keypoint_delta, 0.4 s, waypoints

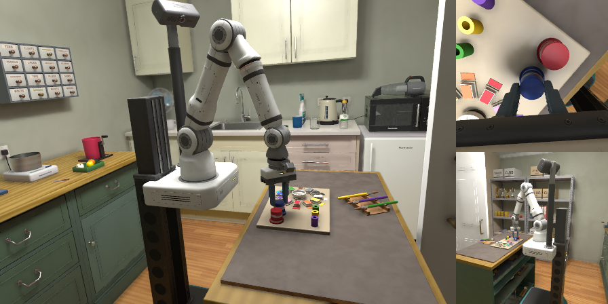R 147 415 932, 0 100 0, -94 0 -34, 37. Base. Camera 486, -2 24 97, 100 7 0

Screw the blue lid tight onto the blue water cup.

R500506500488499455511499544 B501500500
